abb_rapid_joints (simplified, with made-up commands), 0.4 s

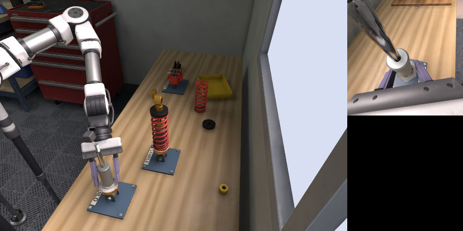R joints -45 104 111 129 90 20 3, 610 -246 99, 8 -70 -71, -99 -12 0, 50. Torso joints 638. Base. Camera 765 -669 678, 8 77 -63, 99 -11 0
MoveAbsJ [-45.2,103.9,111.4,129.4,90.4,20.0,2.6], v10, fine, tool0;
g_MoveTo 50.0;
Set_torso [638.3];
Set_base [0.0,0.0,0.0];

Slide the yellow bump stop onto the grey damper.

MoveAbsJ [-48.4,105.4,110.1,131.5,88.9,20.1,3.1], v50, fine, tool0;
g_MoveTo 88.0;
Set_base [0.2,0.0,0.0];
